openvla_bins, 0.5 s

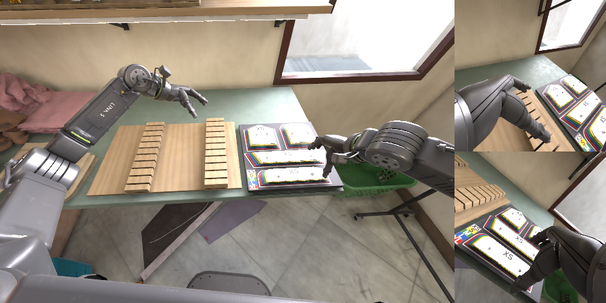R 262 24 514, -10 62 78, -9 -78 62, 81, tips 12 -10 103, 17 87 105, 3 89 105, -11 89 102, -23 85 87. L -92 -144 590, 69 64 35, -21 63 -75, 81, tips 12 10 103, 20 -87 105, 6 -90 105, -8 -34 55, -18 -33 50. Base. Head 4 51. Camera 582, 0 -63 -78

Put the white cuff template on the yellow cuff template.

129 128 125 127 128 128 255 128 128 128 128 128 128 128 128 128 128 128 128 128 128 128 128 128 128 128 128 128 255 128 128 128 128 128 128 128 128 128 128 128 128 128 128 128 128 128 128 128 128
